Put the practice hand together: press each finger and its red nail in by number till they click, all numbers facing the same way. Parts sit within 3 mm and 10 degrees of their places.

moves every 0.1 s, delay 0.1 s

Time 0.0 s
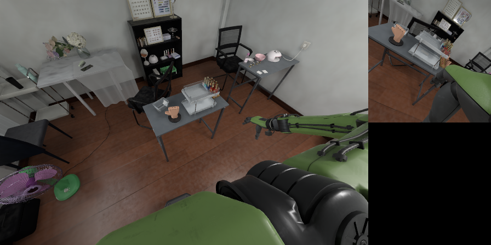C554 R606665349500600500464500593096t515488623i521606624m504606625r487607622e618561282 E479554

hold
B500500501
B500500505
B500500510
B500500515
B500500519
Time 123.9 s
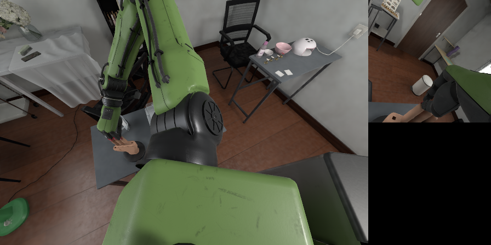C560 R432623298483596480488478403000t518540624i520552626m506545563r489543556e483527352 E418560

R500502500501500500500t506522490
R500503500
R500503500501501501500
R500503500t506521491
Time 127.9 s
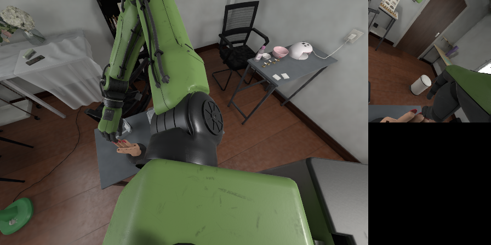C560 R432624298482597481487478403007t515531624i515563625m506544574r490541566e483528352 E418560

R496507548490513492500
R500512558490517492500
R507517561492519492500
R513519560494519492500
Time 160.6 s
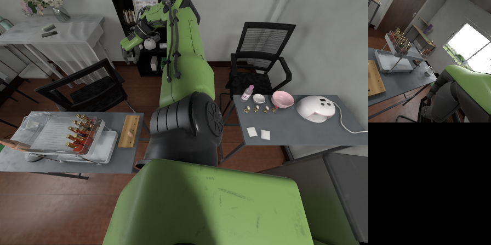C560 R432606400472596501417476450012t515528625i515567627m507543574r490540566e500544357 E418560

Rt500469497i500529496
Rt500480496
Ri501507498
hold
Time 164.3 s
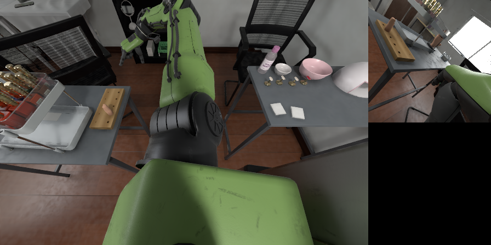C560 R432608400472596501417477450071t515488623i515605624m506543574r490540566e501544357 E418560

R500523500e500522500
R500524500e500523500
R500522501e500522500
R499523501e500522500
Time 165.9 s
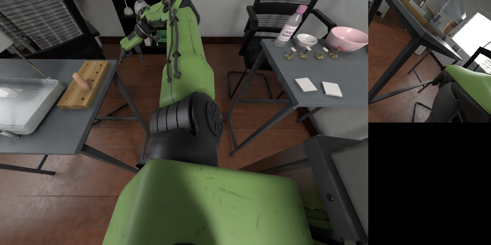C561 R432606400472596501417476450071t515488623i515605624m506543574r490540566e500543357 E418560

hold
hold
hold
R500502500
R500505500e500506500
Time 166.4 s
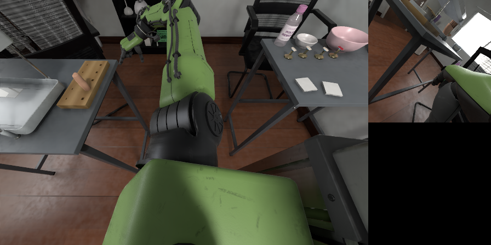C560 R432606400472596501417476450071t515488623i515605624m506543574r490540566e500544357 E418560

R500510500e500511500
R500515500e500516500
R500519500e500519500
R500524500e501522500
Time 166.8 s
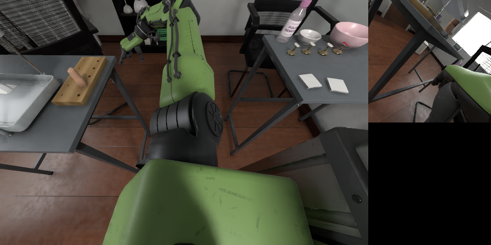C560 R432606400472596501417476449071t515488623i515605624m506543574r490540566e500543357 E418560

R500528500e501524500
R500526500e501524500
R500524501e501523500
R499522501e500522500
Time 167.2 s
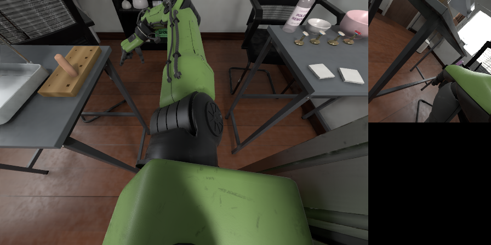C561 R432608400472596501417477450071t515488623i515605624m506543574r490540566e501543357 E418560

R499523500e500522500
R499523500e500522500
R500522501e500522500
R500522501e500522500
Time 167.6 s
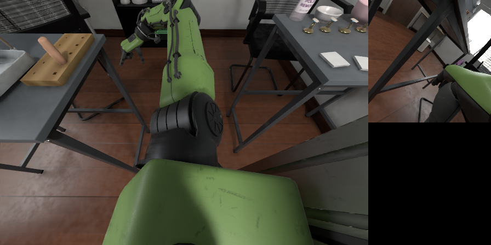C560 R432608400472596501417477450071t515488623i515605624m506543574r490540566e501543357 E418560

R500522500e500522500
R499523500e500523500
R499523500e500522500
R500523501e500522500
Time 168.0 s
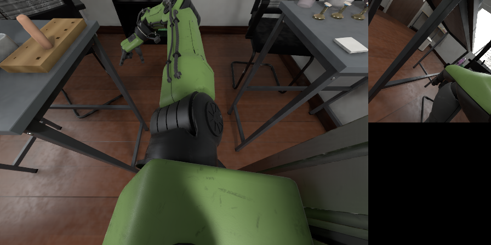C560 R432608400472596501417477450071t515488623i515605624m506543574r490540566e501543357 E418560

R500522501e500522500
R500523500e500522500
R499523500e500522500
R500523500e500522500
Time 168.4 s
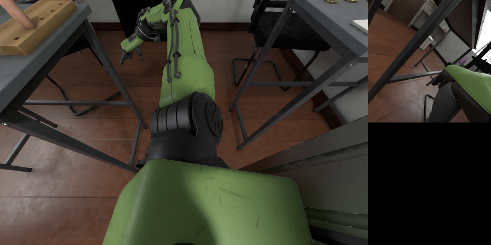C560 R432608400472596501417477450071t515488623i515605624m506543574r490540566e501543357 E418560

R500521501e500522500
R500518501e499521500
R499513500e499516500
R499507500e501508500
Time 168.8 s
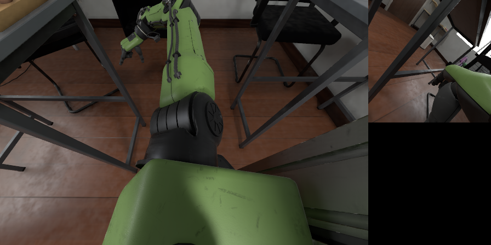C561 R432606400472596501417476450071t515488623i515605624m506543574r490540566e500543357 E418561

hold
hold
hold
hold
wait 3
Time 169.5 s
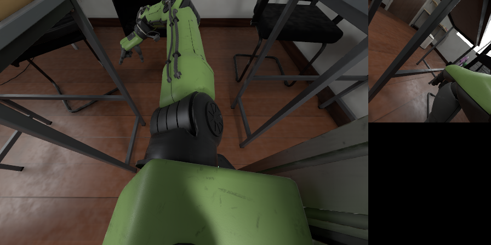C560 R432606400472596501417476450071t515488623i515605624m506543574r490540566e500544357 E418560

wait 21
R501512500499503502500t500510502i500496501
R503525501498507505500t500516501i500488501
R504537502498512507500t500517497i500488501
R504543501498514508500t500513492i500491499
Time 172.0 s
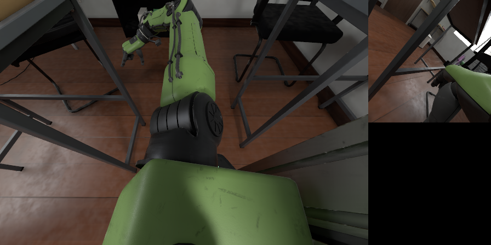C560 R432611400469595501415473454060t515496624i515599626m506543574r490540566e503547358 E418560

R505546501498516508500t501513484i500491489
R504546501498517507500t501509486i500488484
R503545500499517505500t501511490i501490484
R503544499499517504500t501511496i501490491
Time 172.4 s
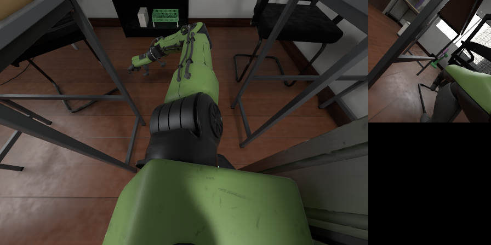C561 R434630400460591507411462476033t516514610i515582616m506543574r490540566e514562357 E418560

R503543498499518504500t501506499i502490497
R503542498499518503500i501494500
R503541497499518501500i501495500
R503540496498518500500
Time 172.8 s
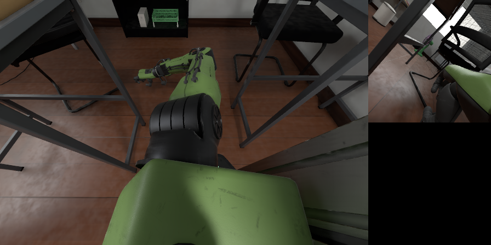C561 R435649400458589516410457501019t517523607i517570608m506543574r490540566e521578352 E418560

R503540496498518499500t500501500
R503539495499518497500t500500499i500498499
R503537494499518496500t500504498i500495498m501500498r500500499
R503536494498517495500t500501500i500499500m501500500r500499500
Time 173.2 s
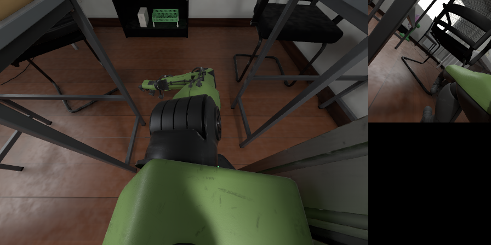C561 R437667399465590524413459526017t517523606i517568608m506543574r490540566e523593344 E418560

R504535493498517494500t500504499i500497499m500500498r500500499
R504533492497516493500t500500501i499503501m500501501r500500501
R504531491497516493500
R505530490496516491500t500499501
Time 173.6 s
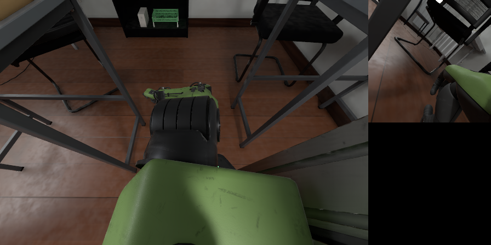C560 R439682396479594528419468549013t517527605i518565607m506543573r490540565e520605336 E418560

R506529489496515490500i500501500
R506527489496514490500
R506526488495513489500
R506524488495513489500
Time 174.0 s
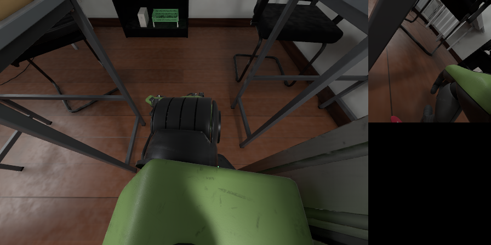C560 R442695391499597524429482568015t517526606i517568607m506544574r490540566e514614329 E418560

R505518489496510491500
R504512491497507493500
R503506495498504496500
hold
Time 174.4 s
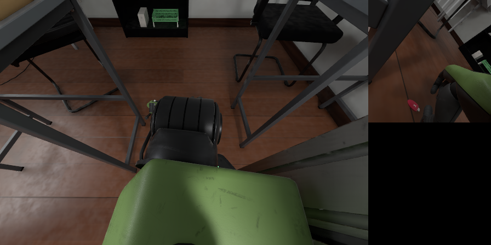C560 R445703386515597517439496579015t517526606i517568607m506544574r490540566e507619325 E418560

R500500500
hold
R500501500
R499506501499501500500
R499512501
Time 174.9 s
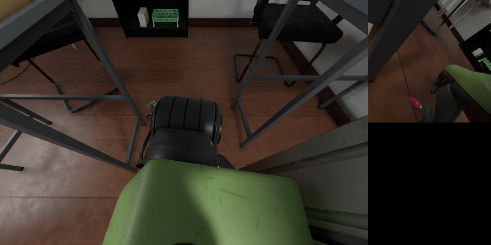C560 R446704385516597516440497580015t517526606i517568607m506544574r490540566e506619324 E418560

R498515500498500500500
R498514500
R499512500499500500500
R500509501499500500500
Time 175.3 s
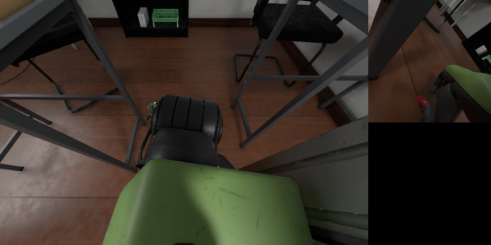C560 R445711385517598513440499580015t517526606i517568607m506544574r490540566e500620322 E418560

R500507500
R500504500
hold
hold
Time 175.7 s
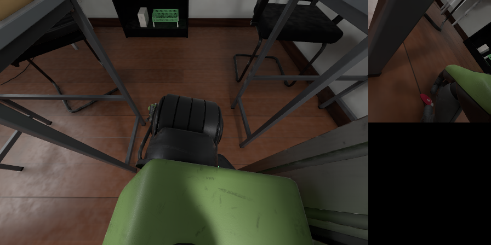C560 R445713385517598512440500580015t517526606i517568607m506544574r490540566e495621322 E418560

hold
R500502500500500500500
R500503500
hold
hold
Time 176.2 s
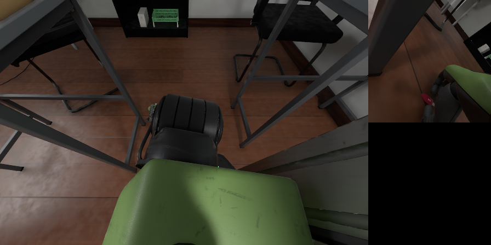C560 R445714385516598512440500580015t517526606i517568607m506544574r490540566e494621321 E418560

hold
R500501500
R500502500500500500500
R500501500
hold
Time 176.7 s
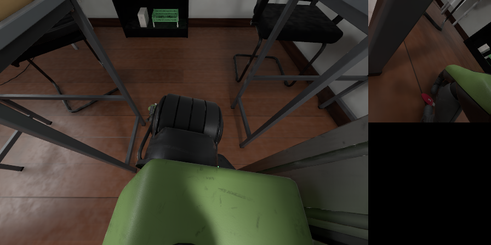C560 R445714386516598512440500580015t517526606i517568607m506544574r490540566e494621321 E418560

Ri500500501
hold
hold
R500502500
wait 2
Ri499501502
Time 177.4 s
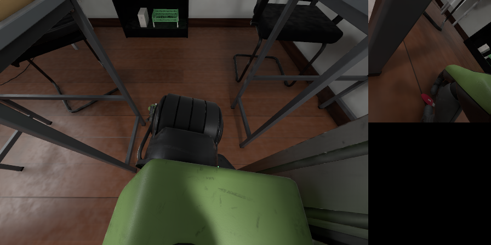C560 R445714386516598512440500580015t517526606i517567607m506544574r490540566e493621322 E418560

Ri499502502
hold
R501502499t500504500i500497501
Rt500505500i500496501
Ri500495501
Rt501503500i501495500
Ri501495500
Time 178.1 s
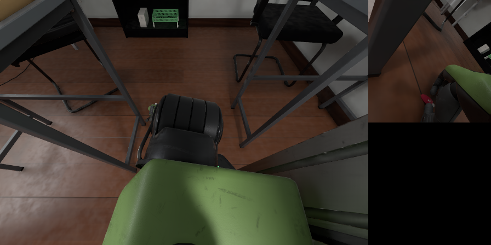C560 R445714386516598512440500580010t517530607i517565608m506544574r490540566e493620322 E418560

Rt500502500i500495500
Rt500502500i501495500
Rt500503500i501495500
Rt500503500i501495500
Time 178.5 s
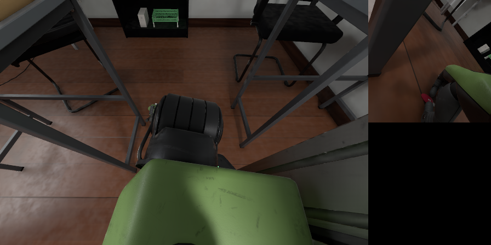C560 R445714386516598512440500580005t518532607i518561608m507544574r490540566e493621322 E418560

Rt500499499i500499500
Rt500501498i500497498m500499498r500500498
Rt500503498m500500497r500500497
Ri500496499m500500497
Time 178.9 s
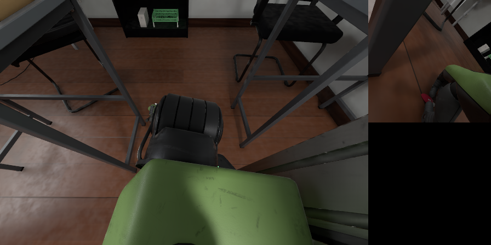C560 R445714386516598512440500580004t517532606i518559607m507544573r490540565e493621321 E418560

Rm500500497r500500497
Rm500500497r500500497
Rm500500497
Rm500500497r500500497
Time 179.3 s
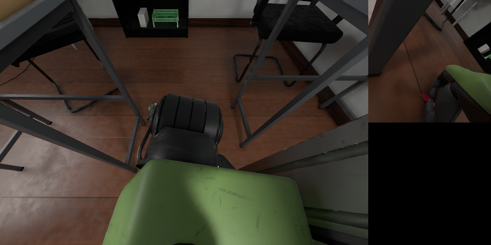C560 R445714386516598512440500580004t517533606i518559607m507544569r490540561e493621321 E418560

hold
R501500499m500500497r500501498
R501498499
R501496500
R500493500501500500500t501504498m500501499r500501499
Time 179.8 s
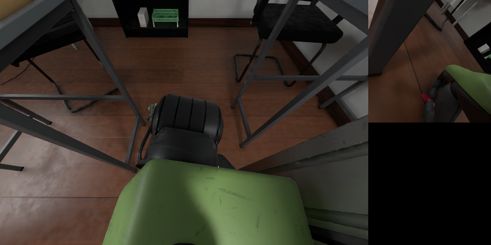C560 R445714385516598512440500580004t517533607i518559608m507544565r490541558e494621321 E418560

R500492500
R500491500
R500491500501500500500
R500491500
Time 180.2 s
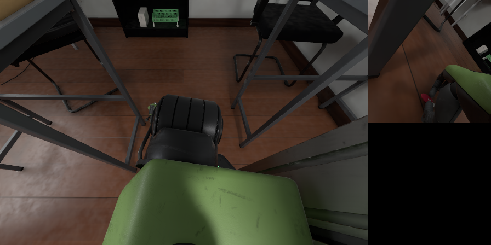C560 R445711385516598513440499580004t518533607i518559608m507545564r490542558e499621322 E418560

hold
R500498500
hold
hold
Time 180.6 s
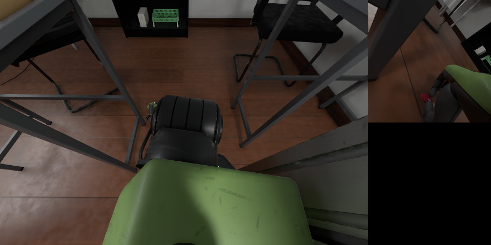C560 R445708385516598514440498580004t518533607i518559608m507545564r490542558e501620323 E418560

hold
R500498500t500504498i501495497
R500494500e500494500
R500488500e499488500
R499484500e498483500
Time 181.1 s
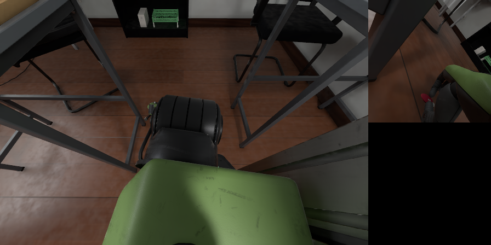C561 R445708385516598514440498580004t518533607i518559608m507545564r490542558e502621323 E418561

R500481500e500481500
R500477500e502479501
R501473500e505478502
R500472500e505477502
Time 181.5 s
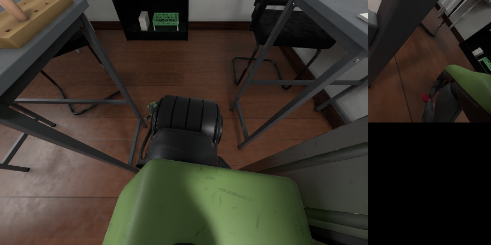C560 R445708385516598514440498580004t518533607i518559608m507545564r490542558e502621323 E418560

R500476500e501478501
R500478500e500478500
R500478500e500478500
R500476500e501478501
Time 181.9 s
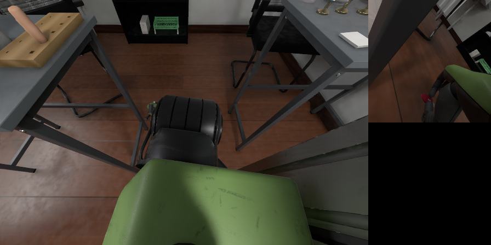C560 R445707385516598515440498580004t518533607i518559608m507545564r490542558e503621323 E418560

R500476500e501478500
R500476500e500478500
R500477500e500478500
R500478500e500478500
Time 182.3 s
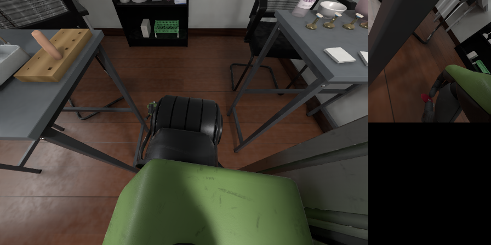C560 R445707385516598515440498580004t518533607i518559608m507545564r490542558e503621323 E418560

R500478500e500478500
R500477500e500478500
R500477500e500478500
R500476501e500478500
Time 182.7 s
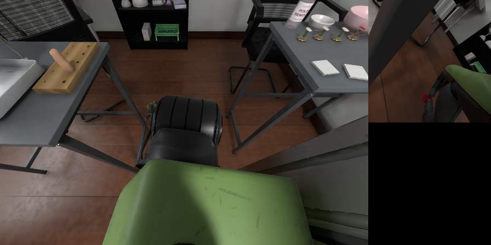C560 R445707385516598515440498580004t518533607i518559608m507545564r490542558e503621323 E418560

R500477501e499478500
R500477500e499478500
R500477500e501478500
R500477500e501478500
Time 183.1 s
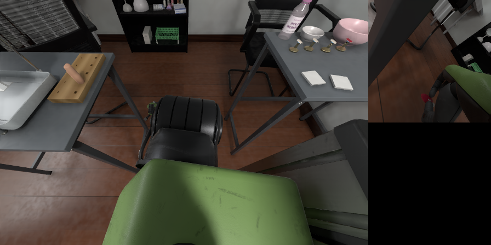C560 R445707385516598515440498580004t518533607i518559608m507545564r490542558e503621323 E418560

R500477500e500478500
R500477500e500478500
R500479500e498478500
R500483500e494479498
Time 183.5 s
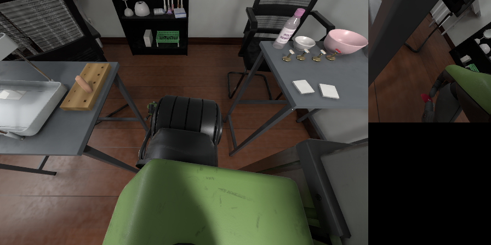C560 R445707385516598515440498580004t518533607i518559608m507545564r490542558e503621323 E418560

R500488500e495485499
R500492500e499492500
R500497500e501498500
Re501500501
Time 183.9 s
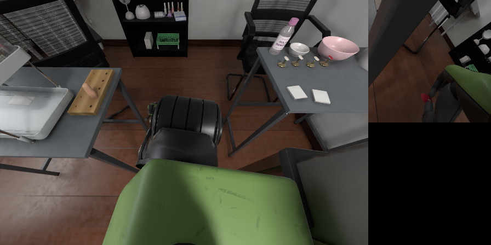C560 R445709385516598514440499580004t518533607i518559608m507545564r490542558e501620323 E418560

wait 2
R500499501
R499494503502498502500
R498488506503495505500
R498482509505492507500
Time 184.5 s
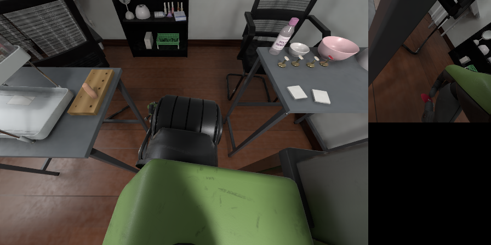C560 R445708386515598515439497579004t518533607i518559608m507545564r490542558e502620323 E418560

R497477511506489508500
R497473512506487508500
R497471511506487507500
R497470510506486507500
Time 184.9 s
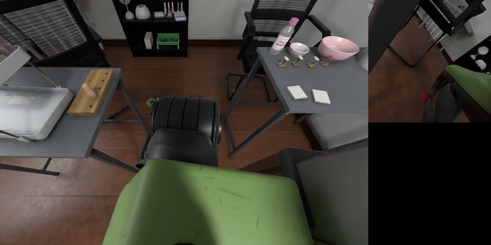C560 R443698391502597524429484568004t518533607i518559608m507545564r490542558e511616328 E418560

R497469509505486506500
R498468509505486505500
R497467508505485505500
R497467507504485504500
